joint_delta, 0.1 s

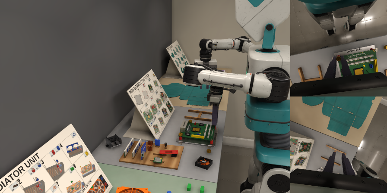R joints 98 71 -88 122 -83 96 128, 370 -310 168, 0 0 -100, -97 -23 0, 26. L joints 94 -4 -105 106 90 -75 106, 280 -77 52, 0 0 -100, 6 100 0, 19. Torso joints 400. Base. Camera 193 1304 722, 31 -88 -36, -95 -32 -3

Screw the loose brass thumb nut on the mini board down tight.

R499501500501499499500499 L502499497500500503211495 B500500500
